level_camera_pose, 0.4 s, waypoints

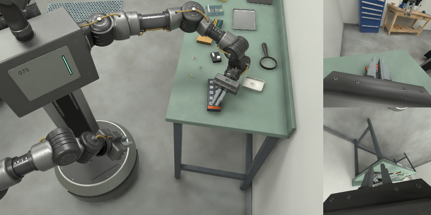R -173 861 460, 42 76 49, -69 -8 72, 20. L 189 938 683, -54 42 -73, -81 0 59, 8. Camera 1811, -4 81 58, 100 5 0
R457715365542576549431492572020 L547734421446542427419500559008

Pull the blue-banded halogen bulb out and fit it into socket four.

L547736421447542427419500559000
